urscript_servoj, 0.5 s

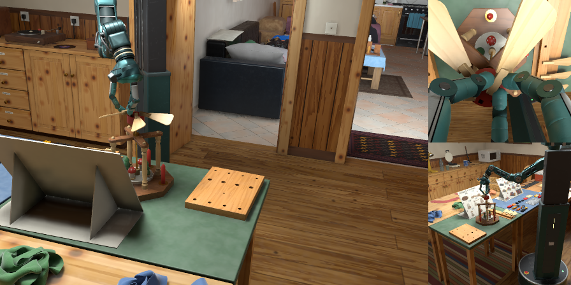R joints -81 48 69 15 -81 155, 147 588 1064, 3 0 -100, 30 -95 1, 11, tips 0 -16 152, 10 6 151, -11 6 151. Torso joints 775. Base. Camera 473 1877 1502, -41 -83 -38, -90 43 5
servoj([-1.4156, 0.8422, 1.1995, 0.2692, -1.4052, 2.7129])
rq_move(237)
set_thumb([0.000, -0.016, 0.152])
set_index([0.010, 0.006, 0.151])
set_middle([-0.011, 0.006, 0.151])
set_torso([0.775])
set_base([0.000, 0.000, 0.0000])

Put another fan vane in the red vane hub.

servoj([-1.4151, 0.8308, 1.1912, 0.2704, -1.3866, 2.7066])
rq_move(255)
set_thumb([0.000, -0.009, 0.149])
set_index([0.007, 0.004, 0.150])
set_middle([-0.009, 0.005, 0.150])
set_base([0.000, 0.000, -0.0003])
